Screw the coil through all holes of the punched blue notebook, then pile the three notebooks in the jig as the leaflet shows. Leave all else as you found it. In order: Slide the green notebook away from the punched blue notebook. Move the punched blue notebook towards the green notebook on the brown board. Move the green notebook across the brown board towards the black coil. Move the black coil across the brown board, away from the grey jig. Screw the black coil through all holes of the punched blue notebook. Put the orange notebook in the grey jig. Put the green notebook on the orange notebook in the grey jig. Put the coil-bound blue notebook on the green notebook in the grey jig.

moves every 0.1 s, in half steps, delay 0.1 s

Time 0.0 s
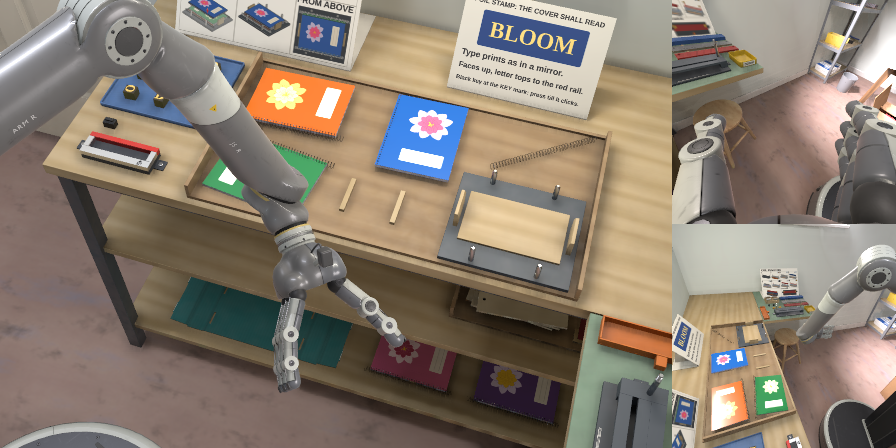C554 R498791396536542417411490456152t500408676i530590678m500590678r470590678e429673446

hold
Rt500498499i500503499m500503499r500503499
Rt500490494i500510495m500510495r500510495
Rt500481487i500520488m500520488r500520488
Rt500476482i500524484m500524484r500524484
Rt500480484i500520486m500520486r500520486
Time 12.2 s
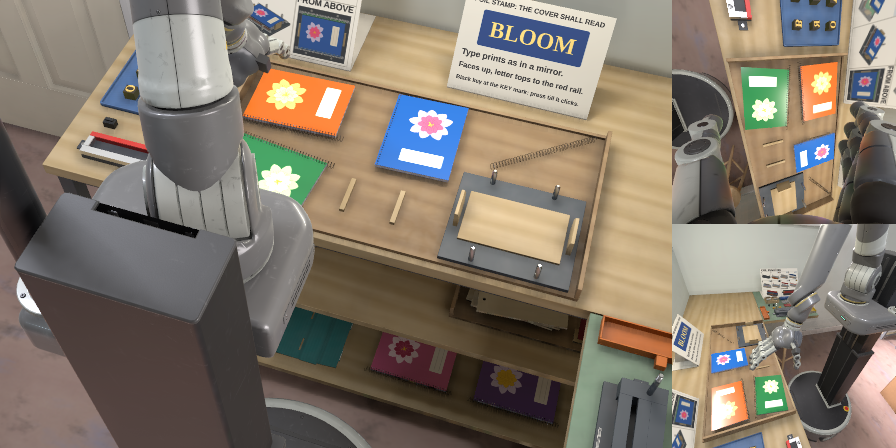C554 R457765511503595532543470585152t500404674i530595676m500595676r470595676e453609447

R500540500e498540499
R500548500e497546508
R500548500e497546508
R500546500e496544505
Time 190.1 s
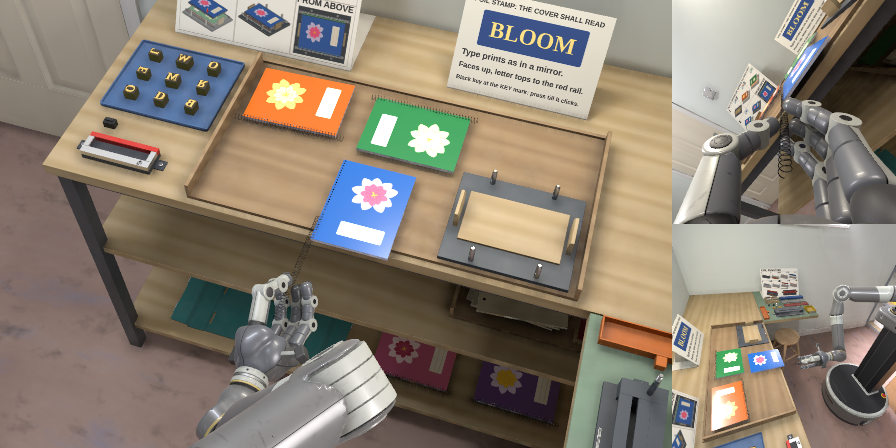C554 R475824445532500595549585483013t500481675i530509676m500518678r470505676e499739358

R499500502483500454500i500514502m500506500r500517502e473480534
R500500500471500421500t500494501
R500500500467500403500t500498500i500506501m500501500r500508501e447470557
R500500500466500399500
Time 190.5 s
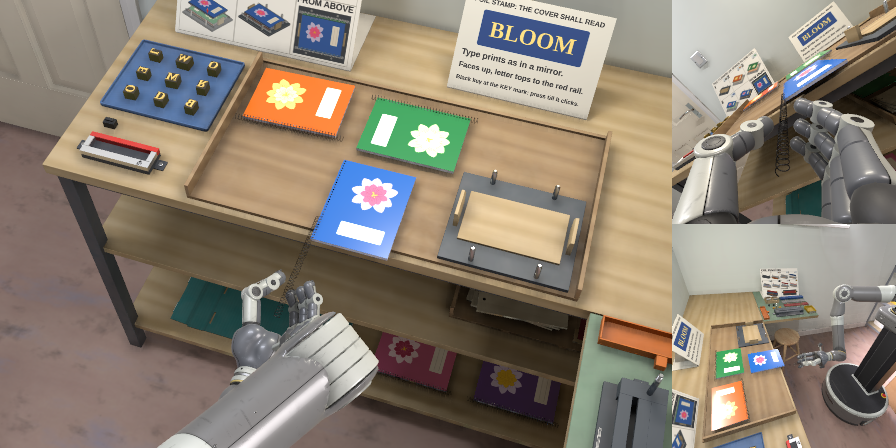C554 R475824445531500595581552473027t500473676i530522678m500524678r470522678e493735364

R500500500466500399500i500502500e439472554
R500500500466502399500
R499500502467502400500e430484549
R500500500467502400500
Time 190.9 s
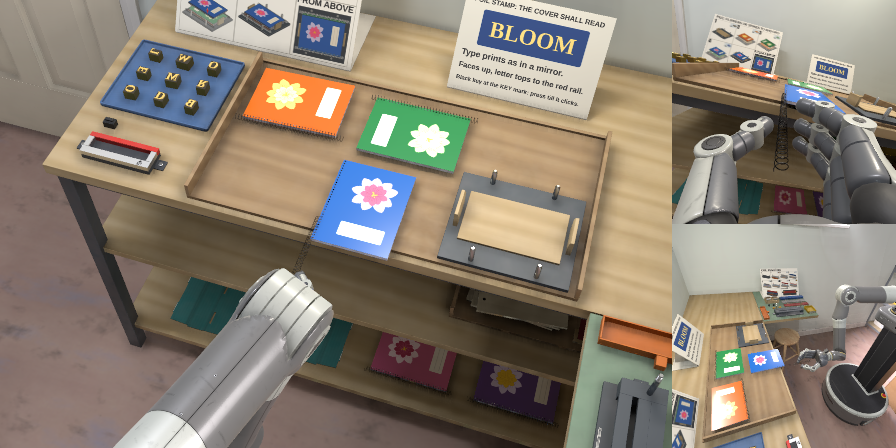C554 R475824445531500595591472470027t500473675i530524678m500524678r470524678e480729376

R500502500466502399500
R500502500466502399500
R500500500467502400500e409494540
R500500500466502401500
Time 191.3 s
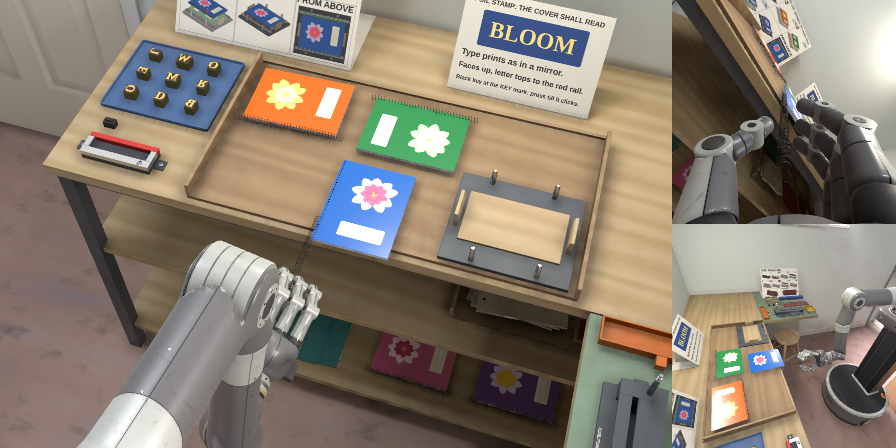C554 R475825445531500595543411486027t500473675i530524678m500524678r470524678e464726385

R497500500467502400500
R500500500467502400500
R501500498467502400500e408512519
R498500499467502400500
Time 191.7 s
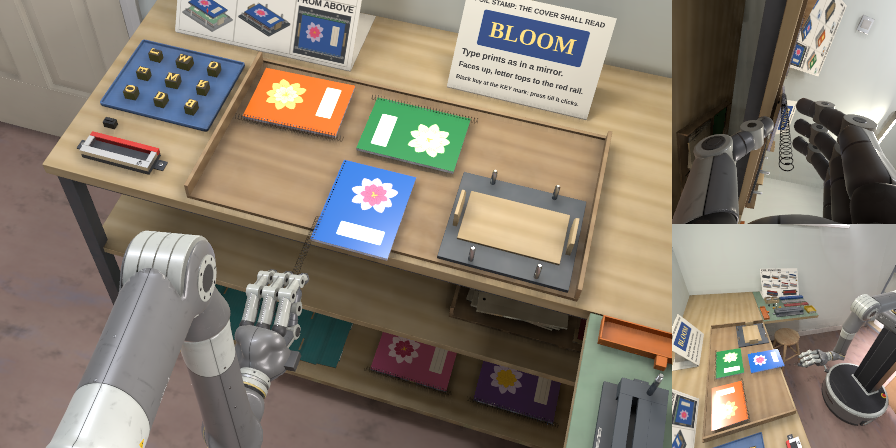C554 R475824446530500595467406510027t500473675i530524678m500524678r470524678e444727392

R498500499467502400500
R501502498467504400500
R500502500467502400500
R498500499466502401500
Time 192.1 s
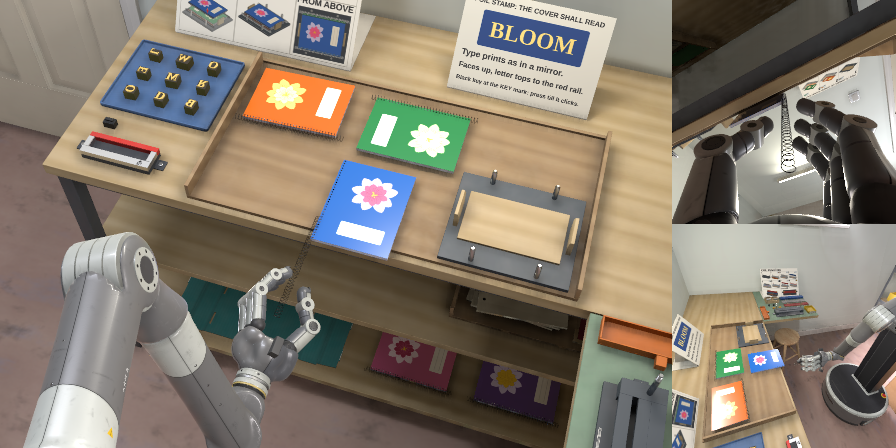C554 R475824445530500595412461528027t500473675i530524678m500524678r470524678e424732394

R500500497467502400500
R501502498467502400500
R500502500467502400500
R500502500467502400500e441530484
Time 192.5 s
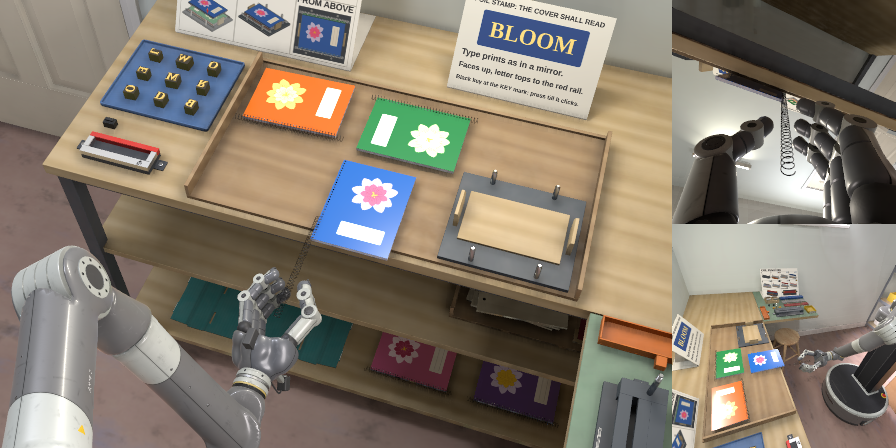C554 R475824445530500595413540528027t500473675i530524678m500524678r470524678e408738392

R500502497467502400500
R501500498467502403500e452526483
R498500499469502404500
R500500500469502404500
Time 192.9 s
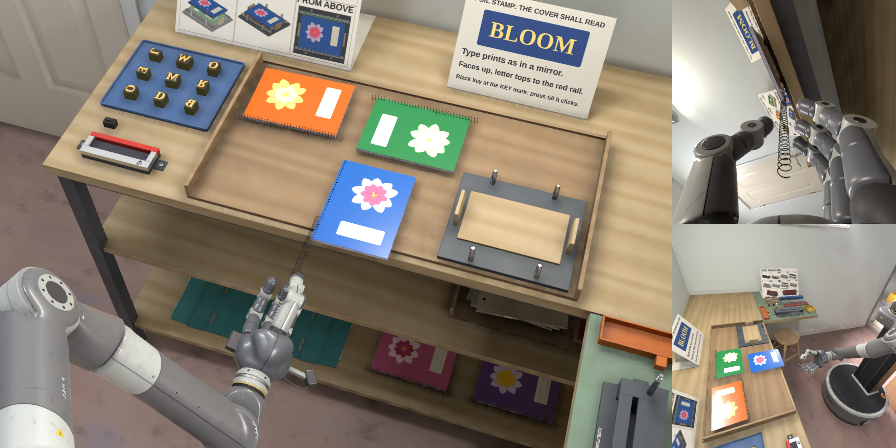C554 R475824445531500595467594510027t500473675i530524678m500524678r470524678e396745388

R501502498468502405500e461528479
R501500498468500405500
R500500500474500423500e475522483
R498500499487500462500
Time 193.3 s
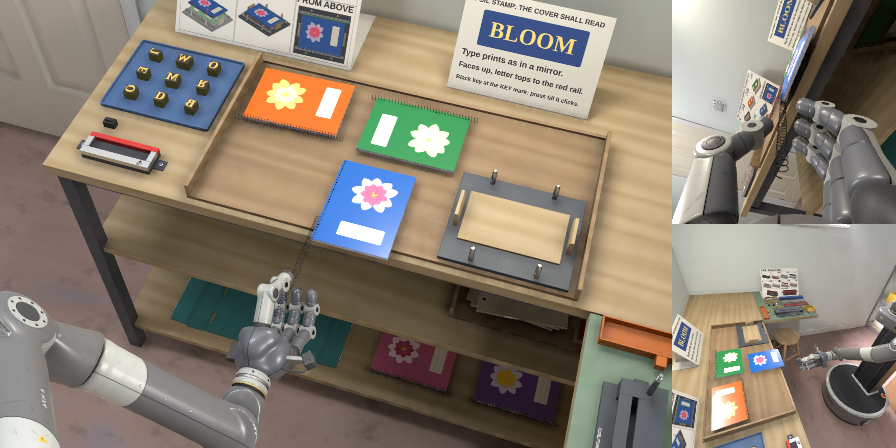C554 R475824445530501595538592487027t500473675i530524678m500524678r470524678e386752383

hold
hold
hold
Rt500504500i500496500m500494500r500495500
R500500500502500501500
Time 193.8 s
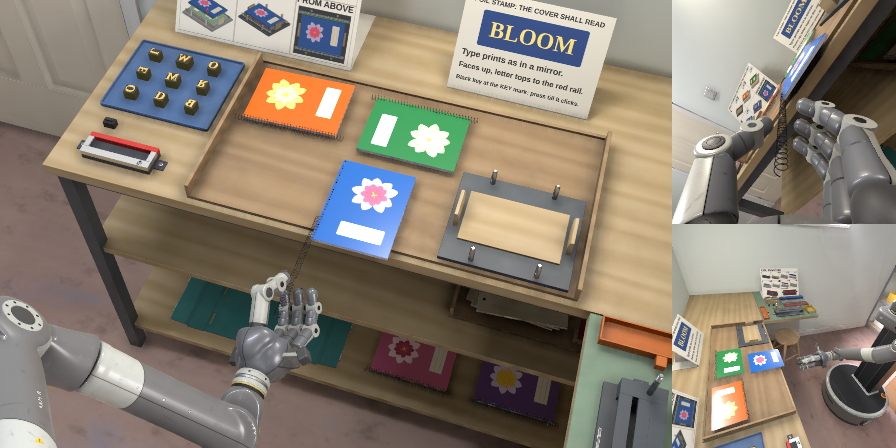C554 R475824445531501595546587485027t500473675i530524678m500524678r470524678e385753382

R500500500502500504500i500496500r500495500
R500500500502500507500t500504500i500496500m500494499r500495500
R500500500506500515500t500504501i500496500m500494500r500495500
R500500500509500527500i500496500r500495500
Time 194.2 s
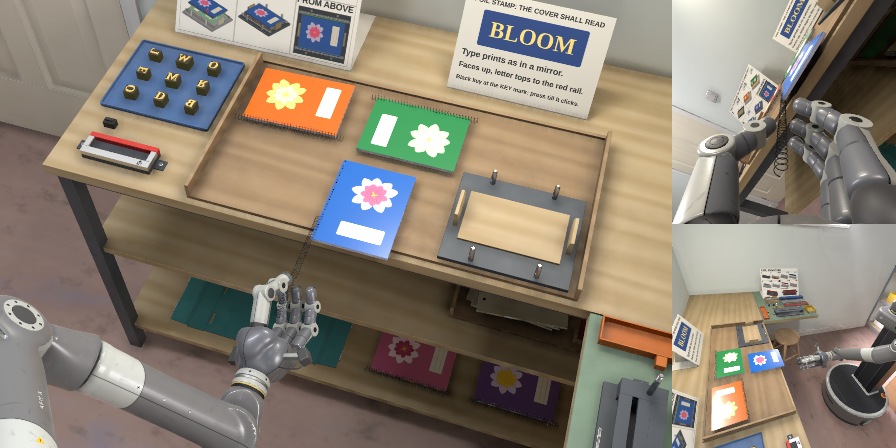C554 R475824445531500595542590486016t500478675i530520678m500517678r470518678e385753382

R502500501518500555500t500504500i500496500m500495500r500495500
R502500501527500582500t500505500i500496500m500494500r500495500e534472522
R502500501532500595500t500501500i500496500m500499500r500495500
R502500501533500597500i500495500r500495500
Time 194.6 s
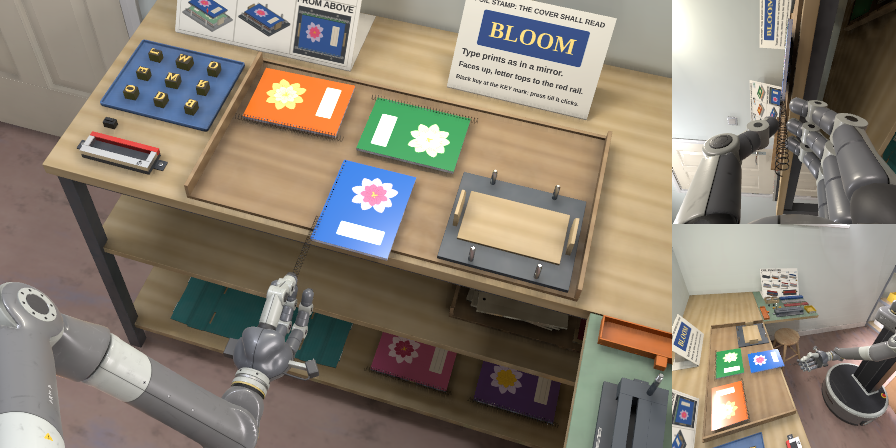C554 R475824445531500595495600501009t500481676i530515678m500513679r470513678e390749385

R500500500531500596500i500495500r500495500e547464522
R500500500531500596500i500495500
R502498501533500597500i500495500m500499499
R502500501534500599500t500504499i500500499m500496499
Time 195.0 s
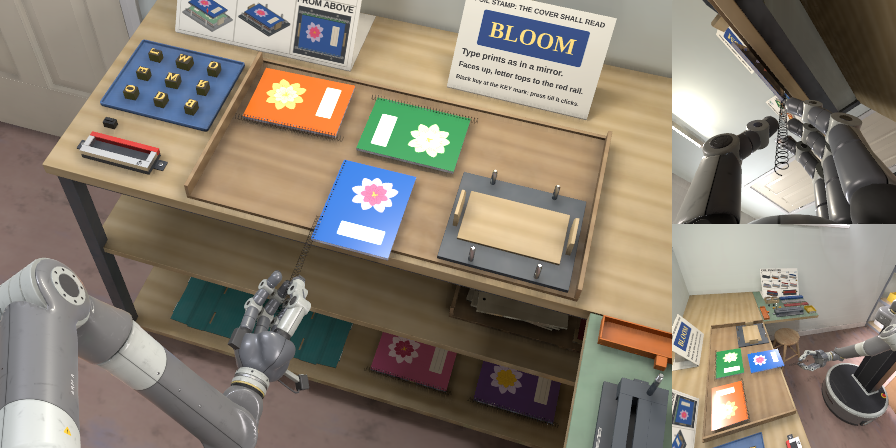C554 R475825445531500595429567523010t500480677i530510678m500514679r470508678e399742390

R502500501534498599500t500508497i500499499m500495498r500498499e564470515
R502500501533498600500t500511496i500498499m500493498r500496498
R502500501534498601500i500498499m500493497
R500498500534498601500i500498499m500491497
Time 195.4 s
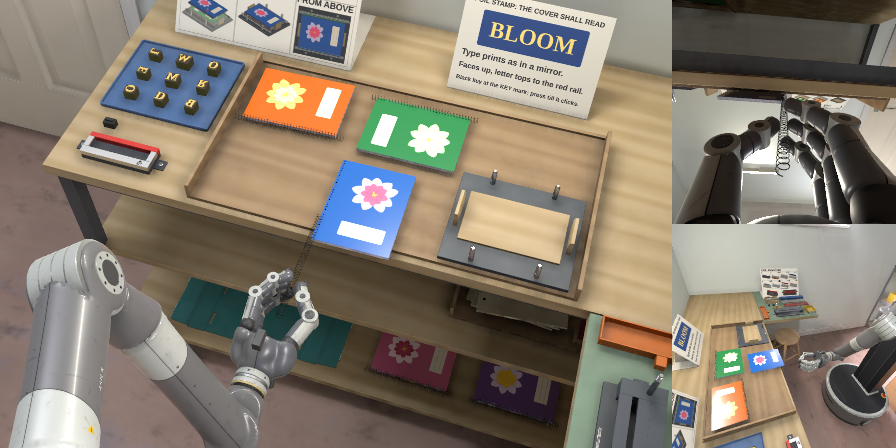C554 R475824446531500595405492531008t500483676i530508677m500514679r470505677e413736393

R502500501533498600500r500498499
R502500501533498600500i500499500e582474499
R502500501533500600500
R502500501533500600500
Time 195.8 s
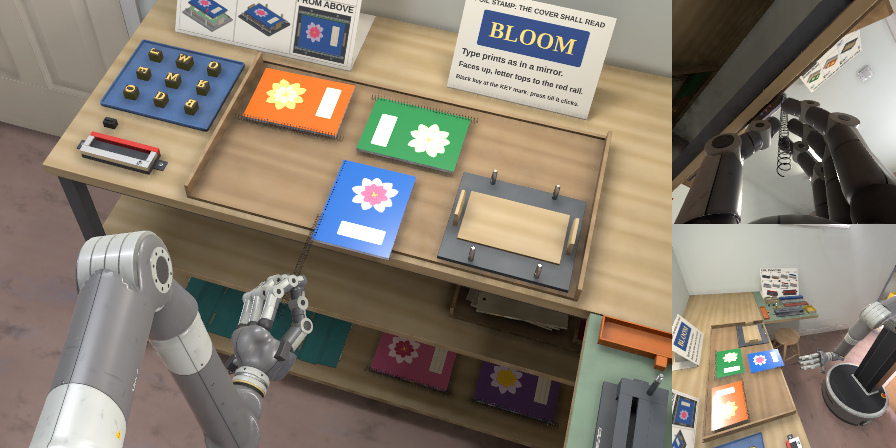C554 R475824446532500595441422519008t500484676i530506676m500515679r470503676e429730394

R501500498533498600500
R501500498534498601500
R503502500534498601500
R502502501533498600500
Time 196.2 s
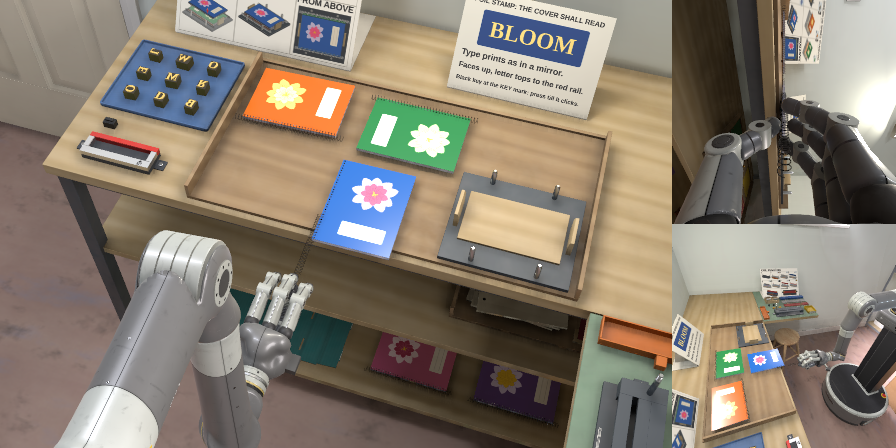C554 R475824446532500595514401495008t500484676i530506676m500515679r470503676e449726390

R500502500533498600500e579502468
R500502500534498601500
R500502500534496601500
R501500498533496600500e573514456
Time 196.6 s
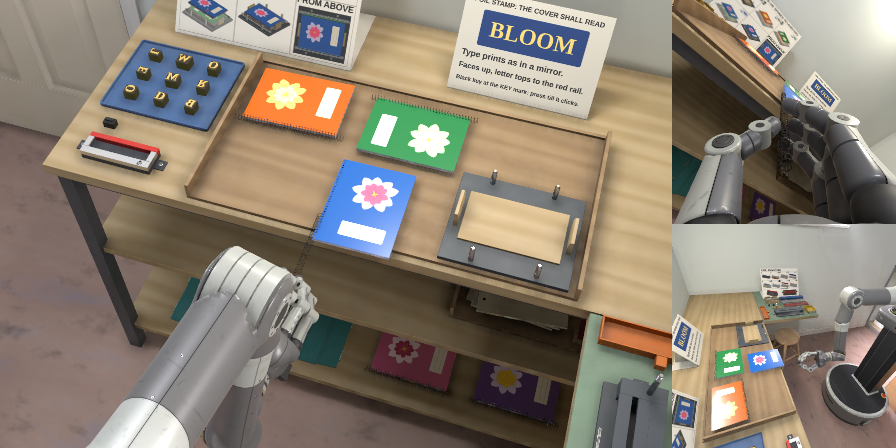C554 R475824447532500595578443473007t500484676i530506676m500515679r470503676e468727383

R500500497533498600500
R498502499533498600500e563520453
R500502500534498601500m500489496
R500502500534498601500e558528446
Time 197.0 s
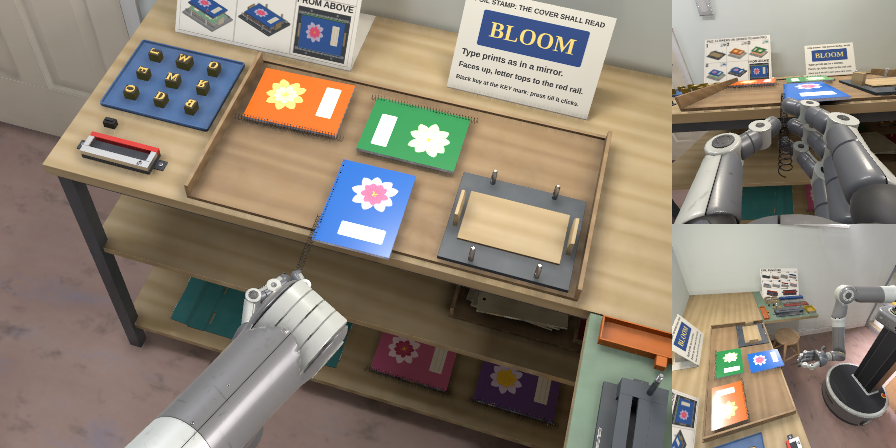C554 R476824447532500595593522469007t500484676i530506676m500515679r470503676e484731373

R500502500533498600500
R498500499534498599500e550528443
R498500499524498570500
R498502499509498527500
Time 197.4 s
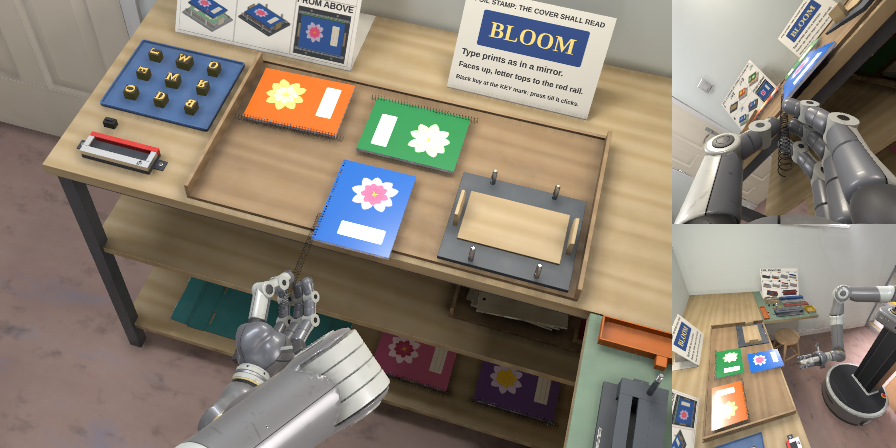C554 R476824447532500595551584483007t500484676i530506676m500515679r470503676e497738360

R500502500502498504500
hold
hold
Rt500507498m500490497
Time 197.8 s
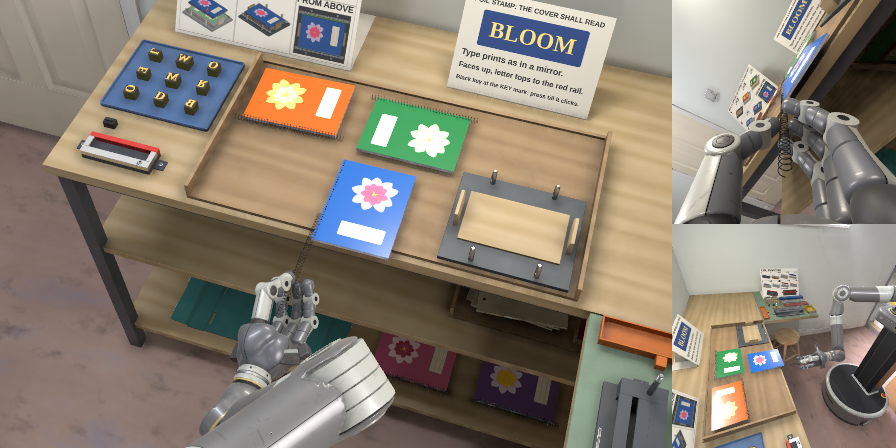C554 R476824447531500595546587485007t500484676i530506676m500515679r470503676e498739358

R498500499500500497500t500503499m500495499
R498500499498500496500t500499500m500501500
R500500500496500492500t500498500i500502500m500502500r500502500
R500500500494500485500t500497499i500504500m500503499r500504500
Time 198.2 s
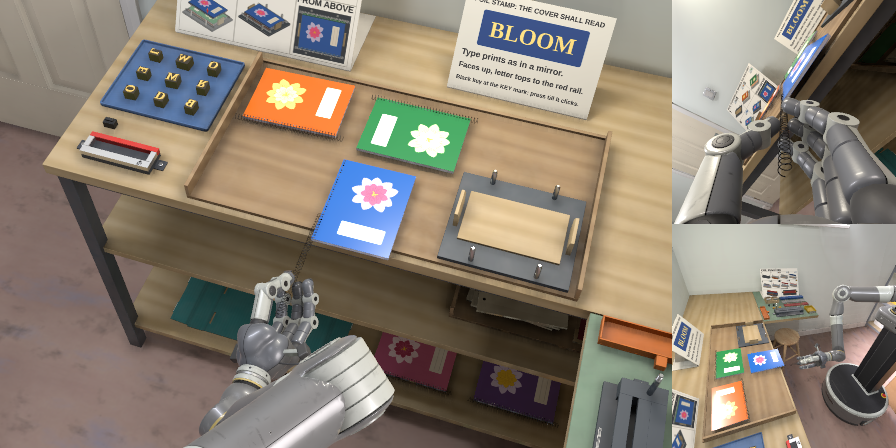C554 R476824447531500595548586484010t500483676i530506676m500516679r470503676e498739359

R500500500491500473500t500496499i500505500m500504499r500505500
R500500500482500442500t500491500i500514501m500508499r500516501e473478534
R500500500472500414500t500490501i500515502m500508500r500517502
R499500502466500401500t500493501m500505500r500515502e444468558
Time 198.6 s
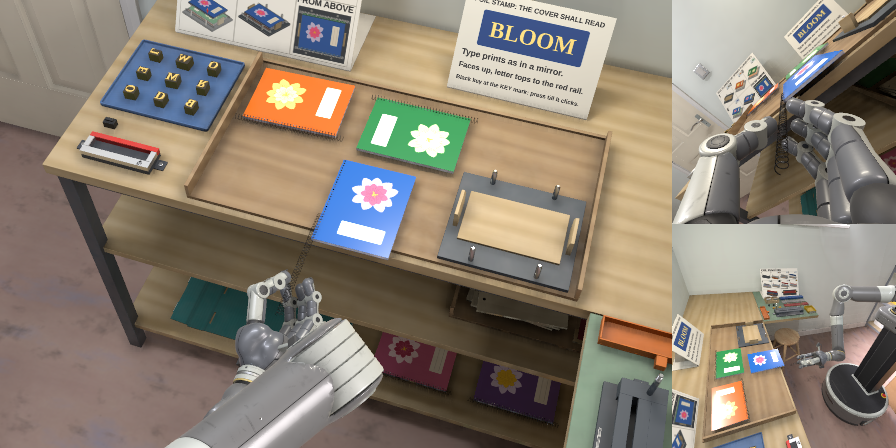C554 R476824447531500595574563476021t500477676i530514677m500521678r470512676e495736363

R500500500466500399500t500498500i500507501r500509501
R500498500467500400500e434478555
R500500500467502400500
R499500502467502400500e427482550
